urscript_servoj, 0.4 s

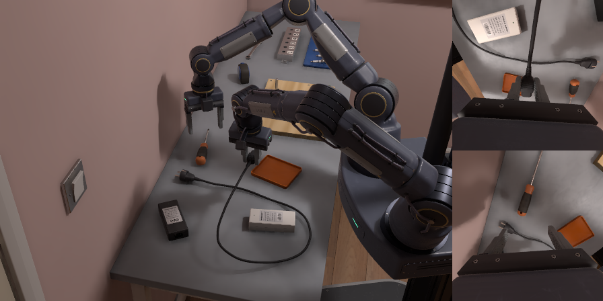R joints 30 41 21 77 -31 65 -100, 531 -360 149, -1 9 -100, -98 -18 0, 86. L joints -31 63 22 75 -29 59 -58, 416 -184 149, -9 -15 -99, 87 -50 0, 26. Torso joints 535. Base. Camera 659 1086 1184, -10 -78 -61, -99 13 0
servoj([0.5175, 0.7085, 0.3635, 1.3493, -0.5475, 1.1264, -1.7520]) # right
rq_move(56) # right
servoj([-0.5338, 1.1028, 0.3840, 1.3077, -0.5028, 1.0380, -1.0129]) # left
rq_move(195) # left
set_torso([0.535])
set_base([0.000, 0.000, 0.0000])

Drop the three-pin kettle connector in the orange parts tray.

servoj([0.6941, 0.6080, 0.3706, 1.3547, -0.4999, 1.1682, -1.9566]) # right
servoj([-0.6635, 1.2062, 0.4252, 1.2696, -0.5286, 1.0271, -1.0470]) # left
rq_move(254) # left
set_base([0.000, 0.000, 0.0003])
